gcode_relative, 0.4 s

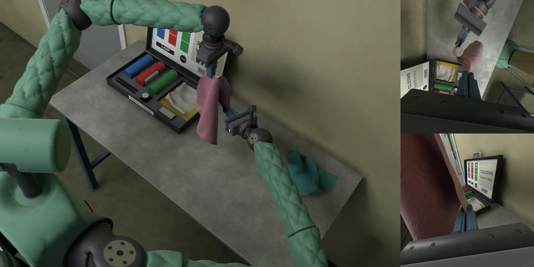R 779 -70 244, 33 92 -21, 94 -34 -1, 2. L 728 -20 437, 0 0 -100, -100 0 0, 2. Base. Camera -34 -569 1317, 49 37 -79, 64 -77 3

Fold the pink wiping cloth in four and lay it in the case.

T1 G91 G1 X-0.4 Y-0.1 Z0.3 A0.0 B0.0 C0.0 S3.9
T2 G91 G1 X0.0 Y0.0 Z0.0 A0.0 B0.0 C0.0 S3.4
